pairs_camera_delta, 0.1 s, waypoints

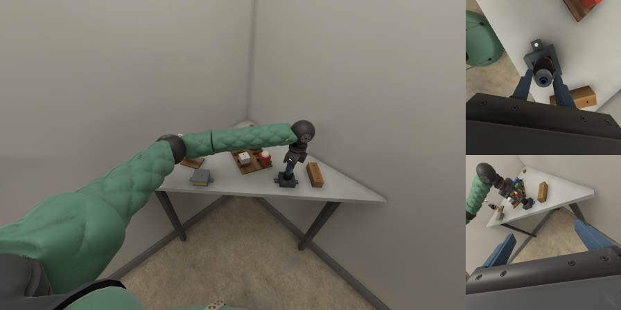R 609 195 403, -42 -13 90, 88 18 44, 110. L 262 65 785, 1 73 68, 62 -54 57, 39. Base. Camera 1528, 0 -73 -68

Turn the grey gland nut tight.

R: position x=+0 y=+0 z=+0 rotation rx=+0.1 ry=+0.0 rz=+0.0 | L: position x=+0 y=+0 z=+0 rotation rx=+0.0 ry=-5.0 rz=-4.5 grip=-16 | base forward=+0 left=+0 turn_left=+0.0
